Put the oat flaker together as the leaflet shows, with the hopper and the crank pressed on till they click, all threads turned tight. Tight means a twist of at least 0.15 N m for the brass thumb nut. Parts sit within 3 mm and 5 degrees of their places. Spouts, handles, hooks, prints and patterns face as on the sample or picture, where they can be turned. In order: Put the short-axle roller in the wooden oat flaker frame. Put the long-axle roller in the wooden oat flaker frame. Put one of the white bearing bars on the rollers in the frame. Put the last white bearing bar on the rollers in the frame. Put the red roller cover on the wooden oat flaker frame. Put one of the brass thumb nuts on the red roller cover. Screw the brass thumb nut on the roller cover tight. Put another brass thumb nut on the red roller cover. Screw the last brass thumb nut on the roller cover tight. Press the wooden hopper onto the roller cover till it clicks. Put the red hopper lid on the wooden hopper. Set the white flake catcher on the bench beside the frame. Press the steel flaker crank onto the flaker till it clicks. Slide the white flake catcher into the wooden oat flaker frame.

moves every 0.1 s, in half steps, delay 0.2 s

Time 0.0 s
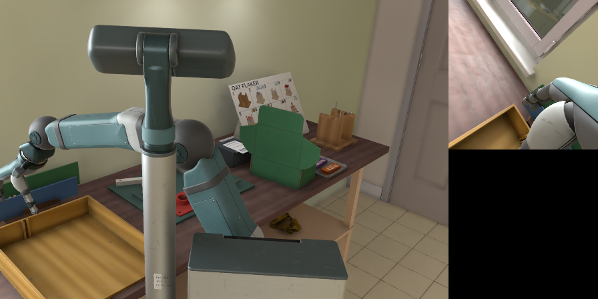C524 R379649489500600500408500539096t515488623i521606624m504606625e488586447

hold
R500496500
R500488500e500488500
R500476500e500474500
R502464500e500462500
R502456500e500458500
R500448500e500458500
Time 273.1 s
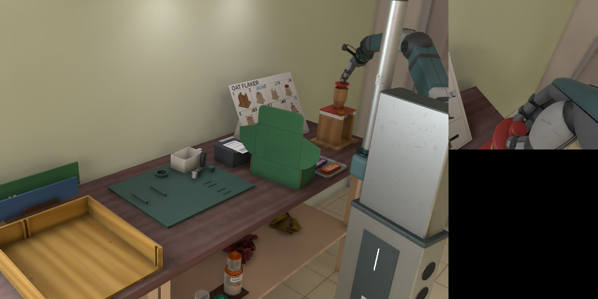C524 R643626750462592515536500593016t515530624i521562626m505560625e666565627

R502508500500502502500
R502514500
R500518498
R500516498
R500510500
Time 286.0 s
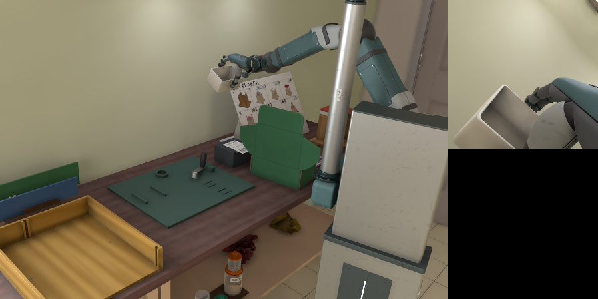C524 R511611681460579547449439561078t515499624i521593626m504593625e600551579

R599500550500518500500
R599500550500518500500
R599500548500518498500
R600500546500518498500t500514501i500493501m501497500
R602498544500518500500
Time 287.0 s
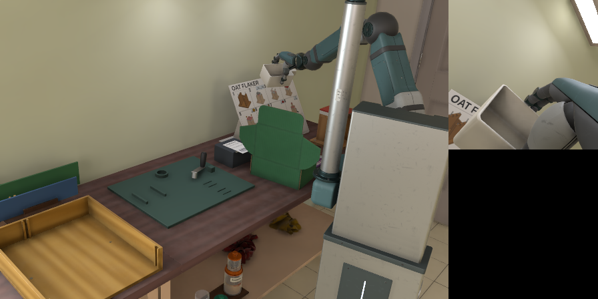C524 R568611706479580556472440575078t515500625i521593626m505593625e619546582

R604520511494516497500
R599538506492516497500
R593554503490514497500
R585568500488514497500
R578576498488512497500
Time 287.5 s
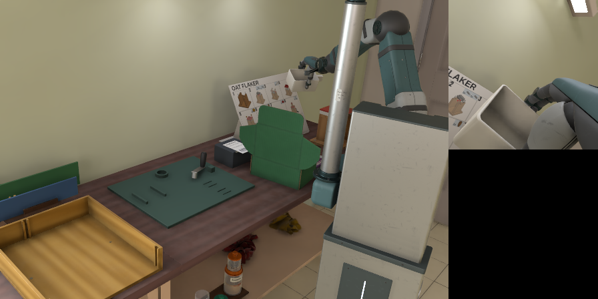C524 R593617708487584554482445581078t515500625i521593626m505593625e625545583

R572580497488512497500
R568582496486510498500
R566586494486510498500
R564588494486510498500
R562586494486510498500
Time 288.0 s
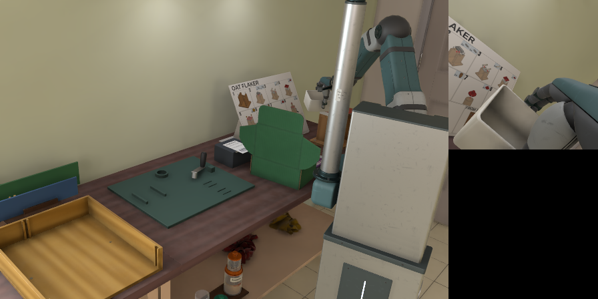C524 R612639707495590543490456589078t515500625i521593626m505593625e629549589

R562586494484510498500
R562586492484510500500
R564586492486512500500
R564586492486512500500
R562584494486510500500
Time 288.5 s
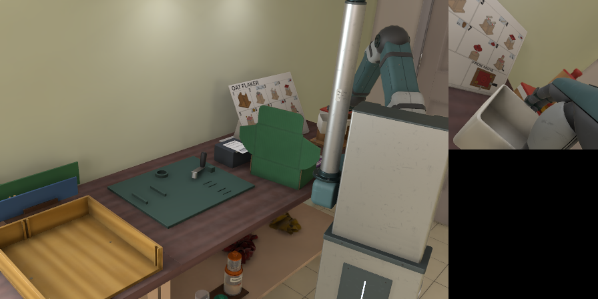C524 R629664705499595530499470595078t515500625i521593626m505593625e634558599

R552570496488508499500
R540552495492506499500
R528532497494504501500
R516518498
R508508499500502500500
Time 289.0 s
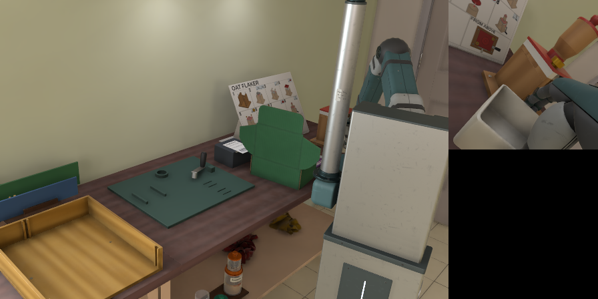C524 R642683703501598520506480598078t515500625i521593626m505593625e640568608

hold
hold
hold
R502516500
R502532502t502514501m499496500
R500532502
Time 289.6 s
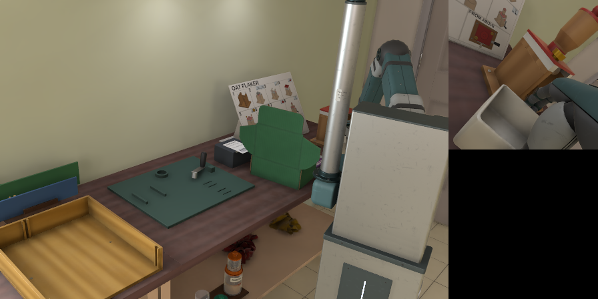C524 R643685703501598519508481598078t515500625i521593626m505593625e641570609

R500524500
R500518500
R500516500
R500510500t499514501
hold
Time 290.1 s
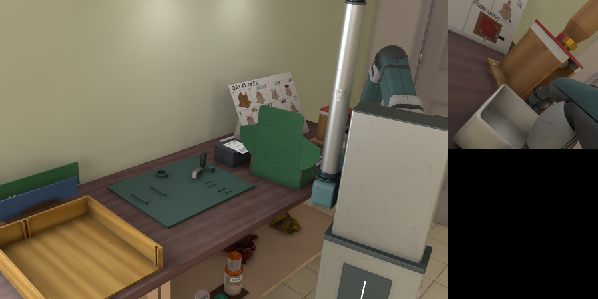C524 R644692703501598519508481598078t516500625i521594626m504593625e641575613

hold
Rt500507500i500496500m500498500
Rt501500500i500500501m500499500
Rt501498500i500502500m500502500
Rt501496500i500504500m500504500
Rt500493500i500507500m500509500
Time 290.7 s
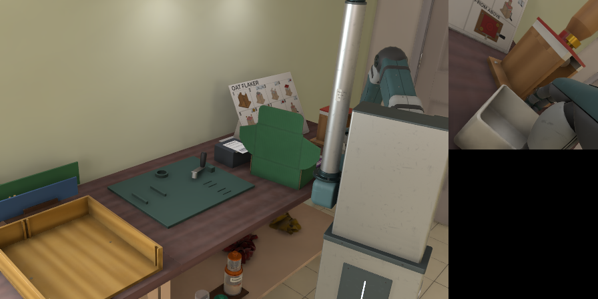C524 R644693703501598519508481598081t516499624i521595626m504594625e641576613

Ri500507500
Ri500504500
hold
R500484500
R500456500t499500500
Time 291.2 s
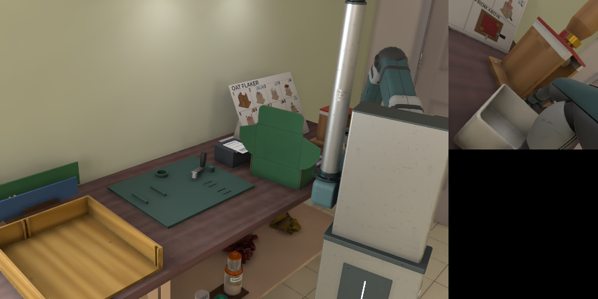C524 R644693703501598519508481598096t516491624i521603625m504603625e641576613

R496434499500498498500
R490426499502496498500
R472420499505492495500t500513500i500488500m500488500
R449416498509484493500
R433414498513480490500t500511500i500490500m500488500
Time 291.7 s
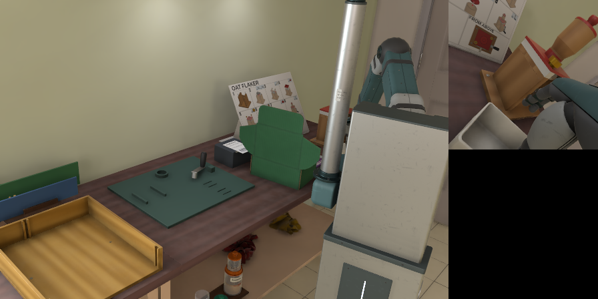C524 R642679703502598521505479598096t515491624i521602625m504603625e640568608

R427414499513478490500t500510500i500490500m500488500
R427416499513478490500t500513500i500489500m500488500
R427416499515478490500t500512500i500490500m500488500
R427414497517480490500t500509500m500495500
R427414497515480490500t500502500i500495500m500495500
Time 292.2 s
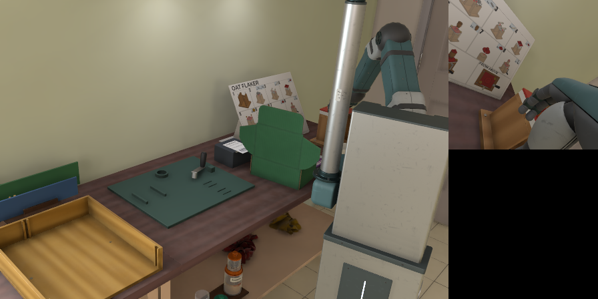C524 R624655703506594533485468594055t515512625i521582626m504582626e633555597

R425418497515480490500t500502500i500496500
R421420498515480490500t500502499i500497499
R417426494515478490500t500499500i500499500
R412432491513478490500t500501500
R406442487511478491500
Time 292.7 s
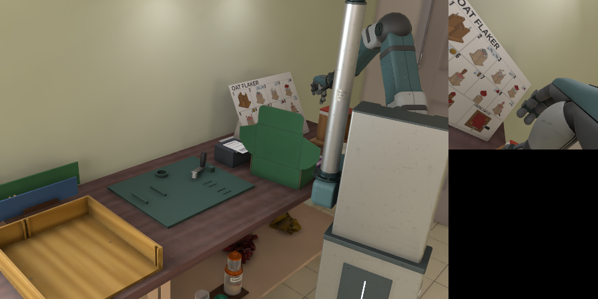C524 R604632703508587548463458583042t515518624i521575625m504575625e628547586

R399454482511476489500t500501500
R394470477509476489500
R392488471505476489500
R391498465503474488500
R394500459503474488500
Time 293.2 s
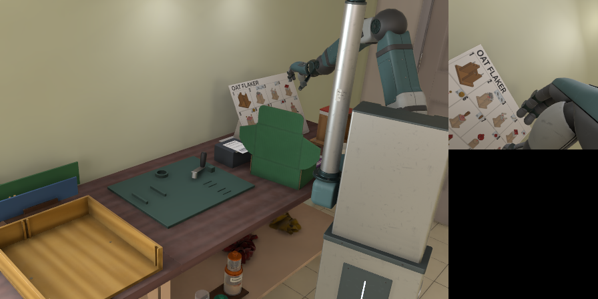C524 R578620699505582557442455568042t515519624i521576626m504575625e622544579

R397500450503474488500
R398500444505474489500
R400500442505474489500
R402502439505474489500
R404502437505474489500
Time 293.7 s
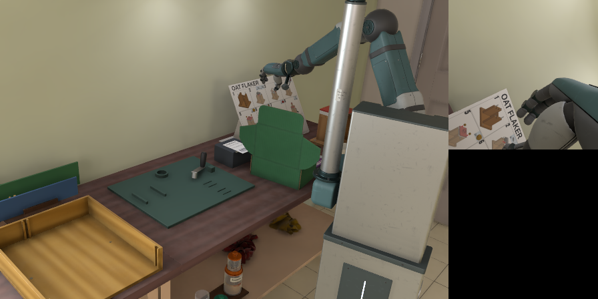C524 R550620687500579561423462550042t515519624i521576626m504575625e614544576

R403500435505474489500
R405500435505476489500
R405500435505476489500
R405502435507474491500
R405508435509474491500
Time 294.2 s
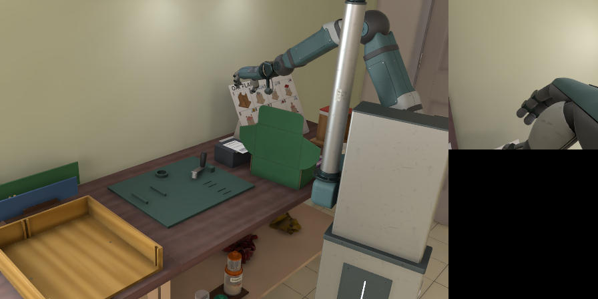C524 R525620670494576564409469529042t515519624i521576626m504575625e607544573

R408520437509474491500
R414538440509476491500
R425558447511478491500
R438578455515480490500
R453594465515482492500
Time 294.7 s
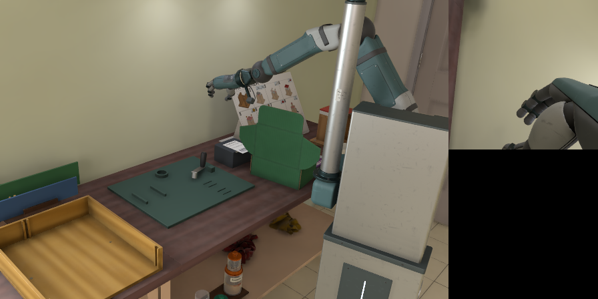C524 R500626654486572568403477505042t515519624i521576626m504575625e597548571

R473606477513488494500
R486610486514490496500
R495610493514492496500
R500612496514494496500
R500614498512494497500
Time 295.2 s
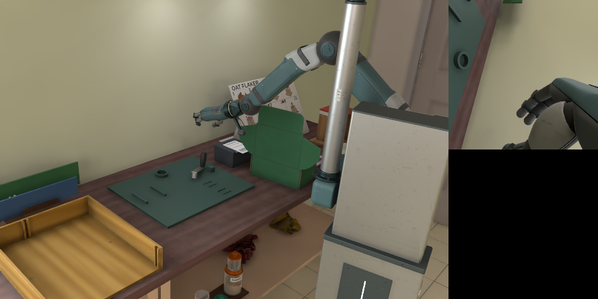C524 R491653648481563575402484489042t515519624i521576626m504575625e584560576

R500602498512494497500
R500580496510496499500
R501554496506498499500
R502534498504498500500
R500518498
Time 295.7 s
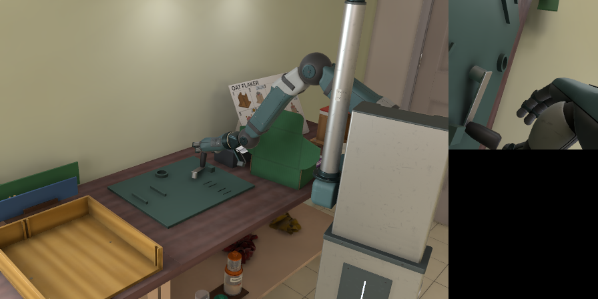C524 R491679648479556580402488483042t515519624i521576626m504575625e574578582

R500506498
hold
hold
hold
R498512514500502500500
R493524529
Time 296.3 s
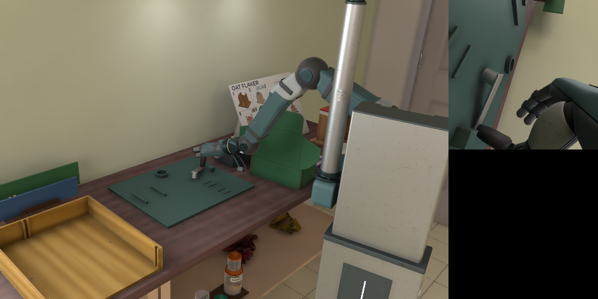C524 R491682648479555581402488482042t515519624i521576626m504575625e572581583

R492526533500504500500
R493524529
R497520525500502500500
R497518523502502500500
R496512515
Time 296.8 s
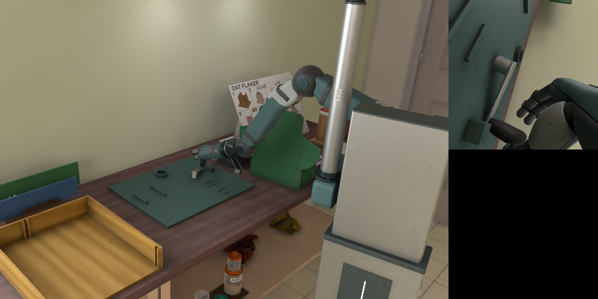C524 R490689656481555581402489485042t515519624i521576626m504575625e571590587

R497508508
hold
hold
hold
hold
hold
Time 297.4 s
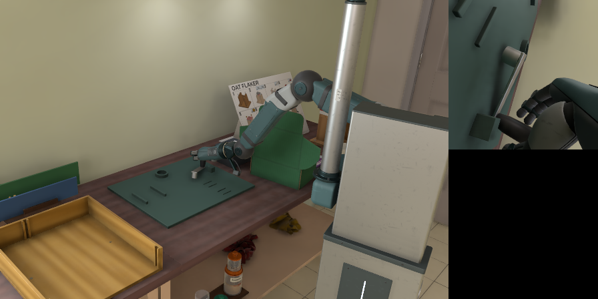C524 R489691658481554582402489485042t515519624i521576626m504575625e571593588

hold
R500500498
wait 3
Rt500512500i500487500m500488500
hold
Rt500512500i500486500m500487500
Rt500510500
Rt500504499i500495499m500498499
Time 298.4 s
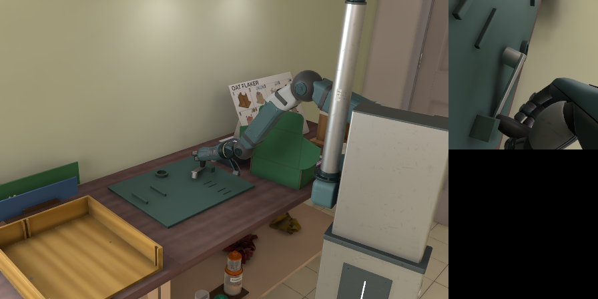C524 R489691658481554582402489485022t515528625i521565626m504565626e571593588

Rt501514495i499490496m501496497
Rt502523490i499484493m501492495
Rt503526490i499483493
Rt503526490i499482493m500491496
Rm500491497
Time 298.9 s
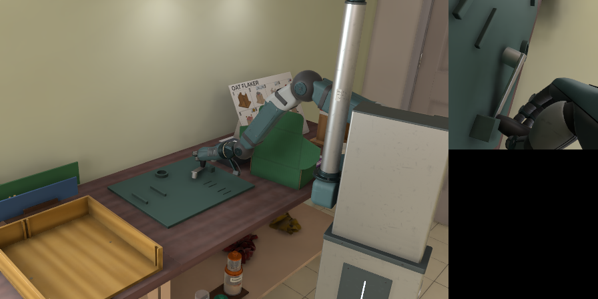C524 R489691658481554582402489485018t515530624i521563625m504563625e571593588

hold
hold
R500476500
R500452500498500500500
R502434498496502502500
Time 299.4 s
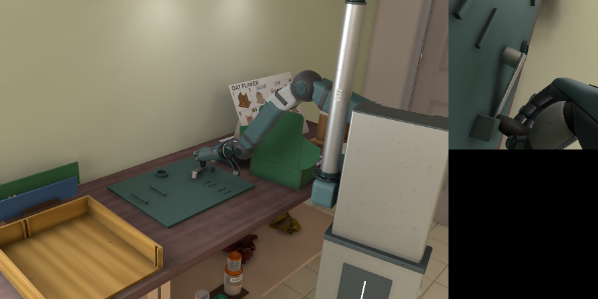C524 R489691658482554582402489485018t515530624i520562625m504563625e571593588

R503424496493504507500
R505412491487506510500
R506404487482508514500
R506400485480510517500
R506400485480510517500
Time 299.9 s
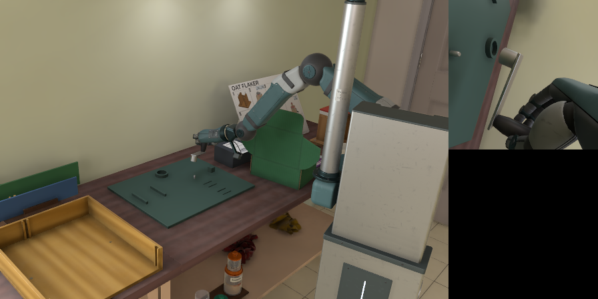C524 R490671656481559578402482490018t515530624i520563625m504563625e575579585

R506400485480510515500
R506400485480510515500
R506402485480510517500
R506402485480510517500
R506400487480510517500
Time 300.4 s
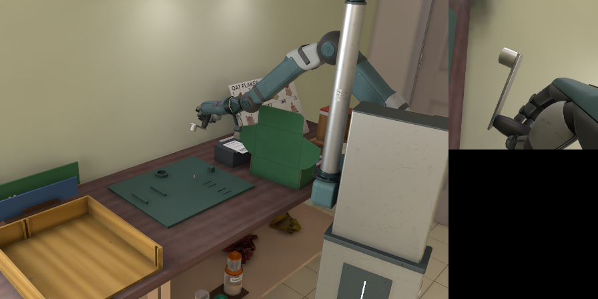C524 R491644652478570568406467503018t515530624i520563625m504563625e585560577

R506404487480510515500
R507420489483508512500
R505438491487506510500
R503460494493504507500
R501478496497502504500
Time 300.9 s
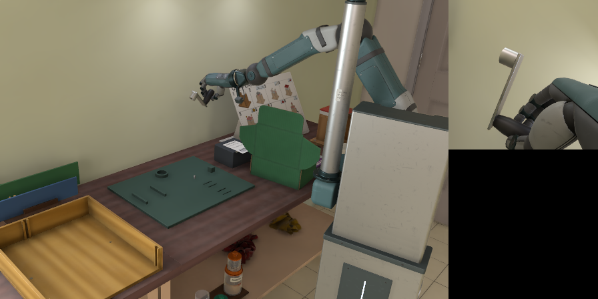C524 R493620648473578557412457518018t515530624i520562625m504563625e595549569

R500488498
R500496500498500500500t502526491
hold
hold
R500478500497502504500
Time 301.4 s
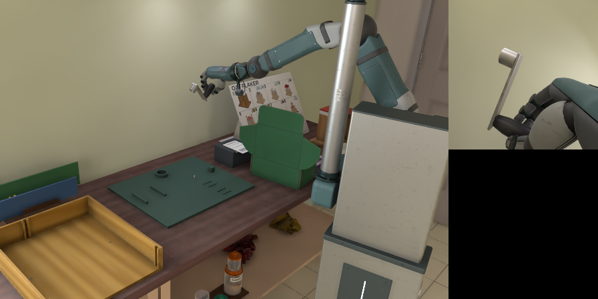C524 R493616647472579555413455521018t515530624i520562625m504563625e597547568

R500458500493504507500
R502460498493504505500
R502474498496502502500
R500488500
hold
